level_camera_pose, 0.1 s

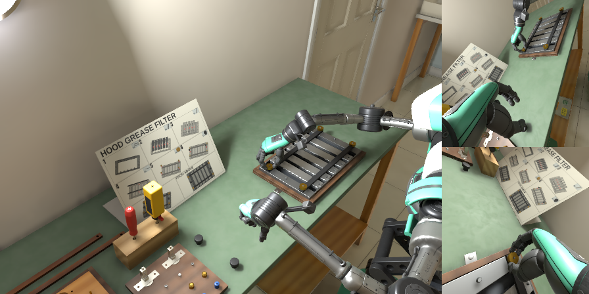R 192 938 1072, 0 100 0, -100 0 6, 17, tips 13 30 124, 24 62 125, 6 63 125, -10 43 56, -22 42 51. L 116 837 687, 0 100 -1, 15 -1 -99, 37, tips 15 -21 125, 24 -73 125, 7 -73 125, -10 -40 66, -21 -40 59. Base. Camera 991, 1 62 78, 100 -1 0
R548734518500600500400500506017t500500500i500500500m500500500r500500500l500500500 L529709422500600499515499401037t500500500i500500500m500500500r500500500l500500500 B500500500

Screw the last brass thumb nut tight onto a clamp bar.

R548734518500600500404500529002t510530488i497487495m499486494l501500500
